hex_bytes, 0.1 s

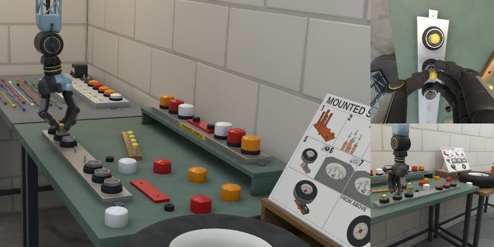R -404 521 2038, 13 99 6, 89 -15 43, 15, tips 0 -18 175, 30 14 176, 0 20 178, -30 13 176. Camera 1448, 1 24 97, 100 -5 0

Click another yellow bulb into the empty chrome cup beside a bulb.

8017F981D800800800FFB800800800800800800800800800800800800
